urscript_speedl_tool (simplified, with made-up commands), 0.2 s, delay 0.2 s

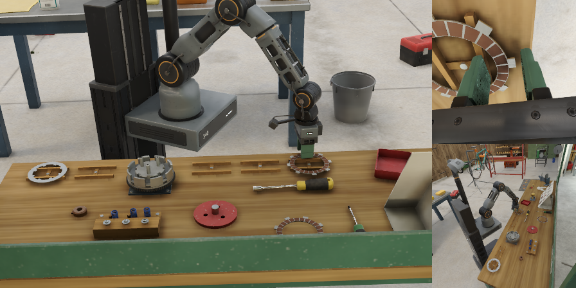R 240 913 1552, 0 100 0, -9 0 100, 39. Base. Camera 1740, -2 49 87, 100 4 0

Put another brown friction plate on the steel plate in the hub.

speedl(in_tool([0.000, 0.000, 0.000, 0.00, 0.00, 0.00]), a=5)
rq_move(255)
set_base([0.000, 0.000, 0.00])
